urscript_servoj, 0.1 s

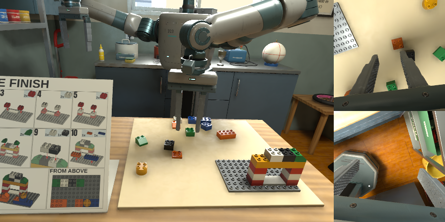R joints 127 63 -106 117 -68 98 -127, 484 -359 271, 0 0 -100, 0 -100 0, 128. L joints 111 37 -120 91 -74 74 66, 662 263 113, 0 1 -100, 33 -94 -1, 47. Torso joints 634. Base. Camera 1198 438 399, -83 -39 -39, -44 90 5
servoj([2.2080, 1.0950, -1.8523, 2.0364, -1.1886, 1.7028, -2.2158]) # right
rq_move(0) # right
servoj([1.9312, 0.6484, -2.0912, 1.5797, -1.2852, 1.2896, 1.1497]) # left
rq_move(162) # left
set_torso([0.634])
set_base([0.000, 0.000, 0.0000])

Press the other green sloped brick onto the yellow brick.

servoj([1.9009, 0.5034, -2.0981, 1.5594, -1.2663, 1.2230, 1.6353]) # left
set_base([0.000, 0.000, 0.0002])
